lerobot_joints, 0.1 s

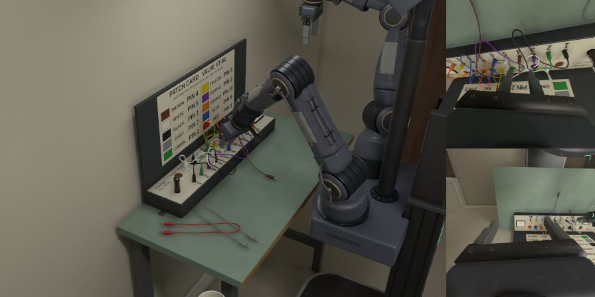R joints -40 8 -40 66 -16 108 -9, 393 -308 463, -1 0 -100, -10 100 0, 100. L joints -16 28 3 111 -55 24 44, 520 82 173, 50 -14 -86, 29 96 1, 32. Torso joints 517. Base. Camera -248 1397 1110, 43 -73 -53, -86 -51 0
{"right_j1.pos": -40.5, "right_j2.pos": 7.9, "right_j3.pos": -39.7, "right_j4.pos": 66.1, "right_j5.pos": -15.7, "right_j6.pos": 107.9, "right_j7.pos": -9.4, "right_grip.pos": 91, "left_j1.pos": -15.6, "left_j2.pos": 28.5, "left_j3.pos": 3.3, "left_j4.pos": 110.7, "left_j5.pos": -55.3, "left_j6.pos": 23.9, "left_j7.pos": 44.2, "left_grip.pos": 29, "t1.pos": 517.4, "forward.pos": 0.0, "left.pos": 0.0, "turn_left.pos": 0.0}

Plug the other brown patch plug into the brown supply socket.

{"right_j1.pos": -40.5, "right_j2.pos": 7.9, "right_j3.pos": -39.7, "right_j4.pos": 66.1, "right_j5.pos": -15.7, "right_j6.pos": 107.9, "right_j7.pos": -9.4, "right_grip.pos": 91, "left_j1.pos": -13.7, "left_j2.pos": 27.5, "left_j3.pos": 12.5, "left_j4.pos": 103.0, "left_j5.pos": -38.5, "left_j6.pos": 46.9, "left_j7.pos": 34.7, "left_grip.pos": 29, "t1.pos": 517.3, "forward.pos": 0.1, "left.pos": 0.0, "turn_left.pos": 0.0}
